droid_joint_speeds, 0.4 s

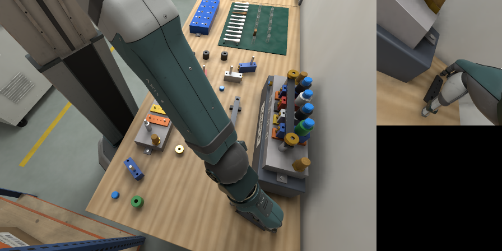R joints 0 101 38 3 -11, 760 3 13, 2 -12 -99, 99 15 0, 65, tips 15 -8 124, 15 101 125, 6 43 74. Torso joints 884. Base. Camera 679 -115 524, -37 34 -86, 73 68 -5

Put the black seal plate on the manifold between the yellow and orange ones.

[0.00, 0.00, -0.01, 0.00, 0.00, 0.47, -0.002, 0.022, 0.000, 0.000, -0.027, 0.000, 0.000, 0.000, 0.000, 0.000, 0.000, 0.000, 0.000]
